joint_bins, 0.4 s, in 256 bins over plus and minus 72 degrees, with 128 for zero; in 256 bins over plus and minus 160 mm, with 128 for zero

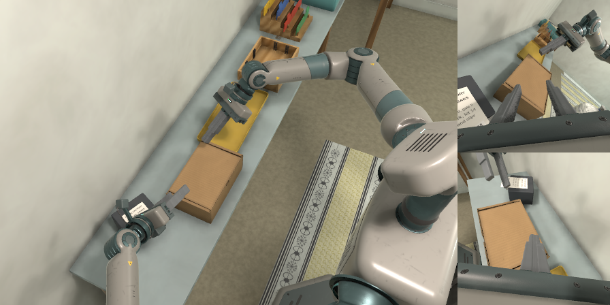R joints 61 56 -64 106 -89 53 -23, 652 -199 148, 32 63 -71, 89 -45 0, 0. L joints 62 42 -72 97 -59 43 -10, 619 23 156, 4 -91 -42, -64 -34 69, 58. Torso joints 701. Camera 177 488 1242, 29 -50 -82, -87 -49 0

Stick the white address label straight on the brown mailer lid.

128 128 128 128 128 128 128 0 116 139 134 133 144 124 135 97 128
